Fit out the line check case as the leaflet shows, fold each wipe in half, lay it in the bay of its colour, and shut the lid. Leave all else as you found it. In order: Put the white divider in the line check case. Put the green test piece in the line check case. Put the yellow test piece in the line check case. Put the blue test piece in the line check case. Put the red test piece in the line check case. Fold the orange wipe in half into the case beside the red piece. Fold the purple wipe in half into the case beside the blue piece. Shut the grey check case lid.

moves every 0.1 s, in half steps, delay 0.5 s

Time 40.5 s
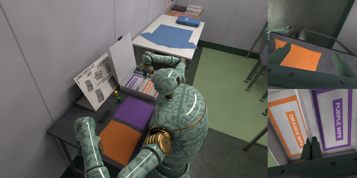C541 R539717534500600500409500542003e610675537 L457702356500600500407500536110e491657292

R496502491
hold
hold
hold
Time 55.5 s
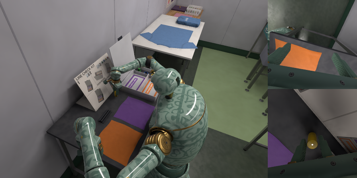C541 R478732498500600500441500581024e543669530 L457702356500600500407500536110e491657292

R502442500
R500414500
R507402502500502500500
R534414512500504500500
R565440529500508500500
R580470550500518498500
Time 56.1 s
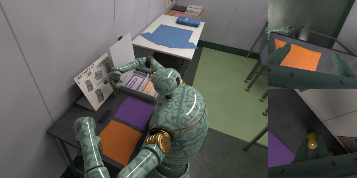C541 R478729498500600500441500581023e544666530 L457702356500600500407500536110e491657292

R584490564500528498500
R583502570500532498500
R584502572500534498500
R584502572500534498500
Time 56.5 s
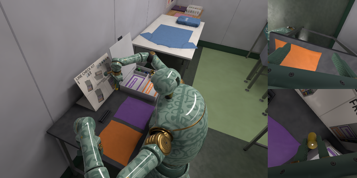C541 R483710500499600500443499582023e551658532 L457702356500600500407500536110e491657292

R584502574502534500500
R584502574502532500500
R584502574500532498500
R584502574500532498500
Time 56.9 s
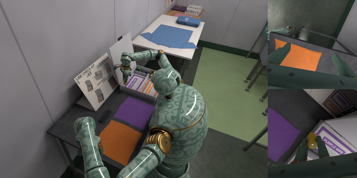C541 R500708514499600500461500592023e571660539 L457702356500600500407500536110e491657292

R584502574501530498500
R584502574501530498500
R584502574501530498500
R584502574501530498500
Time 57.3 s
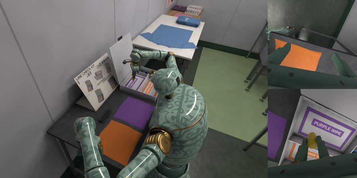C541 R518708529499600500484500599023e592666541 L457702356500600500407500536110e491657292

R584502574500532500500
R584502574500532500500
R584506572501530498500
R574522564501526498500
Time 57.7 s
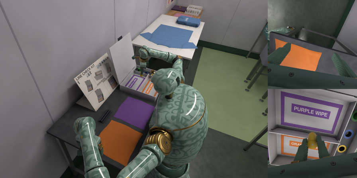C541 R536709545499600500507500600023e608673538 L457702356500600500407500536110e491657292

R558540552501522498500
R537552532
R515550513502504500500
R503530503
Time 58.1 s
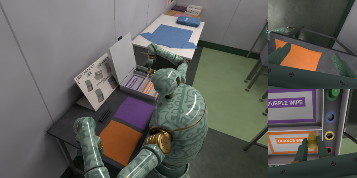C541 R554709561499600499529501596023e618677534 L457702356500600500407500536110e491657292

R500510502
hold
hold
R502514500
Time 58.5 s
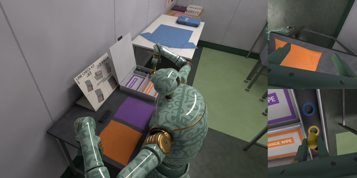C541 R564718570500600499541501591023e623680531 L457702356500600500407500536110e491657292

R502528500
R502530500
R500528498
R500530500
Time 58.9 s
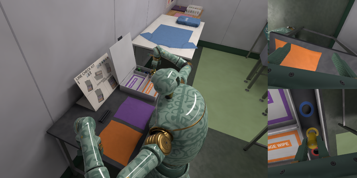C541 R564720570500600500541500591023e623680531 L457702356500600500407500536110e491657292

R500532500
R502522500
hold
hold
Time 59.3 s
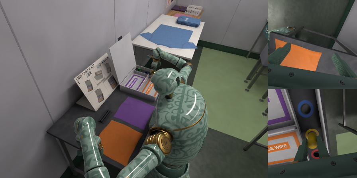C541 R564726570500600500541500591023e624681530 L457702356500600500407500536110e491657292

hold
R500504500500500500514
R502504500500500500509
hold
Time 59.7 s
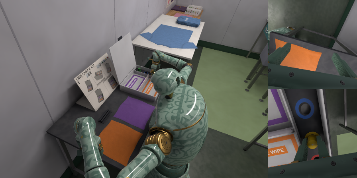C541 R564731570500600500541500591023e624682530 L457702356500600500407500536110e491657292

hold
R500482500
R500456500
R497434497500498500500e491488506
R488422495501496504500e490488509
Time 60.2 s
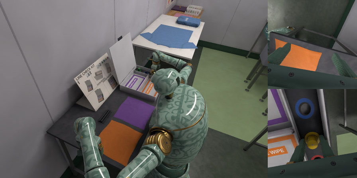C541 R564732570500600500541500591032e625682530 L457702356500600500407500536110e491657292

R475430492504488509500e491492506
R462456487506480517500
R452476483507474521500
R448482480506472523500
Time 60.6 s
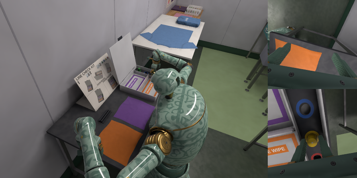C541 R564726570500600500541500591032e624681530 L457702356500600500407500536110e491657292

R447482478504474526500
R447482478504474526500
R447482478504472526500
R447482476502472526500e492512502
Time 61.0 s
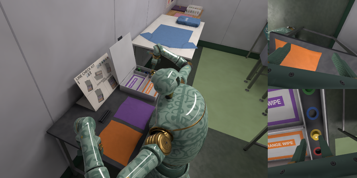C541 R557713568490599503531500595032e623680531 L457702356500600500407500536110e491657292

R453484479499476523500e494514501
R465488484500482518500
R479492491501490512500
R493496496500496506500
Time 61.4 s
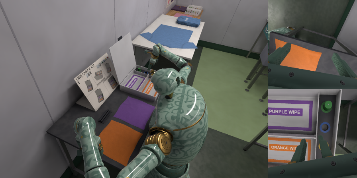C541 R546710563472596503511500599032e622682531 L457702356500600500407500536110e491657293

hold
hold
hold
hold
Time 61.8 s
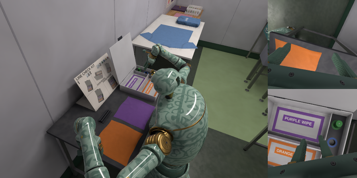C541 R537707559458591498495499600032e621683532 L457702356500600500407500536110e491657293

hold
B499497501
B498493503
B497488505
B496482507
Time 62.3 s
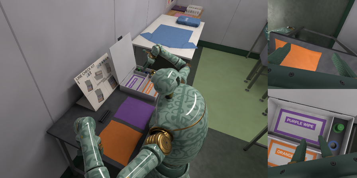C541 R536707559456590498494500600032e621684531 L457702356500600500407500536110e491657292

B494477509
B493473511
B492468513
B491464514
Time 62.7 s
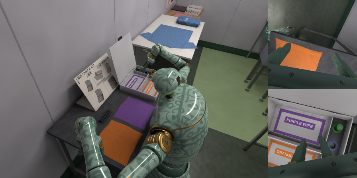C541 R537707561456590497493500600032e622684534 L459702357500600500406500535110e494657294

B490460515
B489456517
B488453519
B487451520
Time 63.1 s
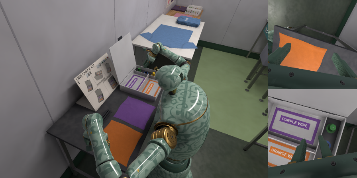C541 R538706569456590496490500600032e624684545 L467702363500600500405500532110e504657301

B487449520
B487447521
B487447521
B487446521
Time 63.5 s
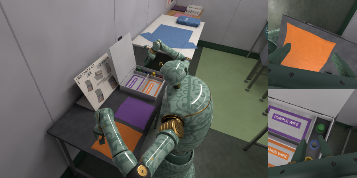C541 R540707582457590494485500599032e628684562 L480702373500600500404500527110e520657313

B487445521
B487446521
B487448521
B487450520
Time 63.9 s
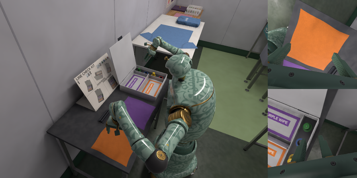C541 R542707598457590491479500598032e630684584 L495702385500600500402500521110e538657328

B488452519
B488453519
B489457517
B490460515
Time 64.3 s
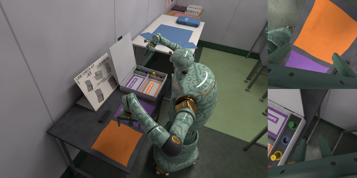C541 R543707615458590488473500596032e632684606 L509702399500600500401500515110e556657345

B491465514
B492468513
B493473510
B494478509
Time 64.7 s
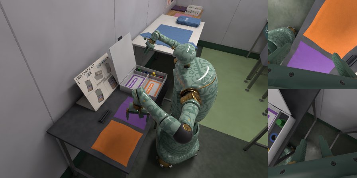C541 R542707629458590486467500595032e632684625 L521702412500600500400500509110e571657360

B496483507
B497488505
B498494502
hold
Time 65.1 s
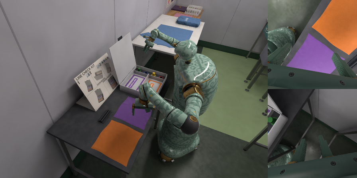C541 R542707639459590484464500593032e631684639 L529702421500600500400500505110e580657371

hold
hold
hold
hold
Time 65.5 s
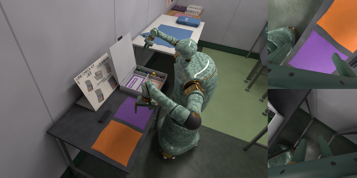C541 R541707643459590484462500593032e631684644 L532702425500600500400500504110e584657375

hold
R488494495497496505500
R474488488495490512500
R462480481492484518500
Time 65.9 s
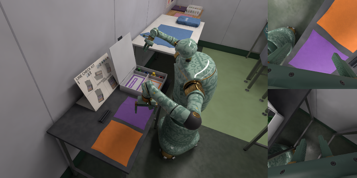C541 R541707642459590484462500593032e631684644 L532702425500600500400500504110e584657375

R455476476489480523500
R451474475485478524500
R451474475485478524500
R450474473485480524500
R452474473483480525500
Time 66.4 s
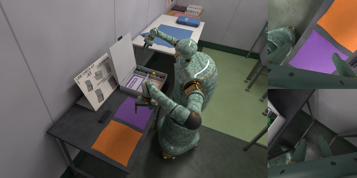C541 R537705641455587479458500591032e629683644 L532702425500600500400500504110e584657375

R452474473483480523500
R455474476483480521500
R467478482485484516500
R478484487491490513500
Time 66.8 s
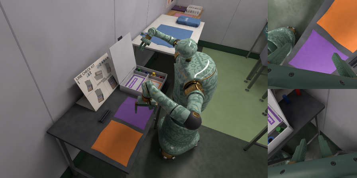C541 R527700635446575463444500583032e624680645 L532702425500600500400500504110e584657375

R488492493
R497498497499498502500
R500500500
hold
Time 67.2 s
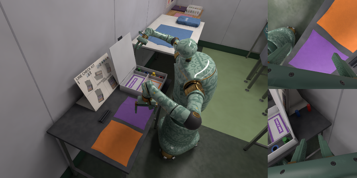C541 R517695630442561446432501574032e617676645 L531702425500600500400500504110e584657375

R499502496500500500512
R489516482500492500500
R476534463502484500500
R462552448503476497500
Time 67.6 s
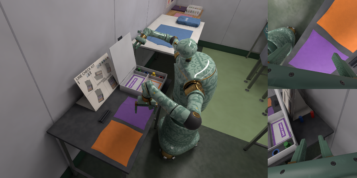C541 R514693628441557442430500571032e616675645 L532702425500600500400500504110e584657375

R453564435503470497500
R450570430502468500500
R452570430502468500500
R452570430502468500500
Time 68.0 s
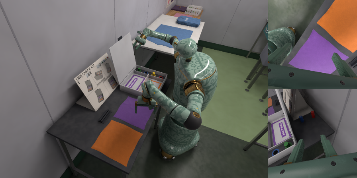C541 R512696626444557440427500568044e613673645 L532702425500600500400500504110e584657375

R452568430502470500500
R454556431496474501500
R460542432489480505500
R465524434478490510500
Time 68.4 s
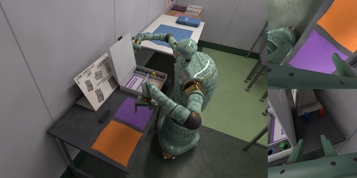C541 R502710612459559430414500551044e593667641 L531702425500600500400500504110e584657375

R470508437467498510500
R475500440464500511500
R475498442466502511500
R481498455471502509500
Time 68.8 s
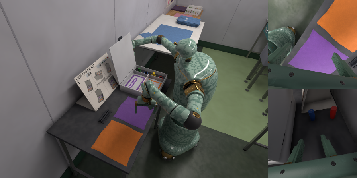C541 R492723597475558422405501531044e573671632 L531702425500600500400500504110e584657375

R486498470479500507500
R494498485
R499498494496502501500
hold
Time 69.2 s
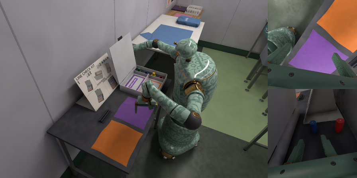C541 R486726583474537411404500528044e567681627 L531702425500600500400500504110e584657375

R502500500500500500500
R501500496
R496506483
R490512467
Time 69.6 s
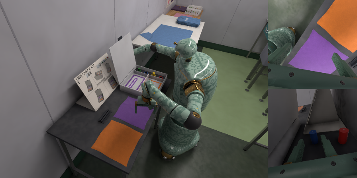C541 R483726578472524407404500529044e565685624 L531702425500600500400500504110e584657375

R486514458
R485514454
R487510458
R492508467
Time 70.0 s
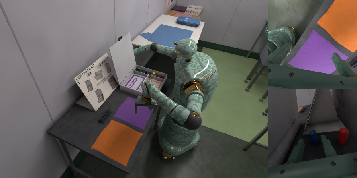C541 R483726577472524407404500529044e565685624 L531702425500600500400500504110e584657375

R496504483
R499500494
hold
R502498500
